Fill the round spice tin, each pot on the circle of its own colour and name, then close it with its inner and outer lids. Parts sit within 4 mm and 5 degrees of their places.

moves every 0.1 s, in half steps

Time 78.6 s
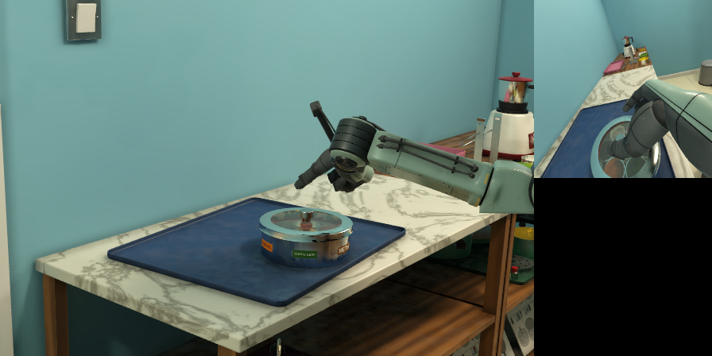C514 R525596643446560559574500567049t519509649i520603650m508552590r487548580e617576564

done
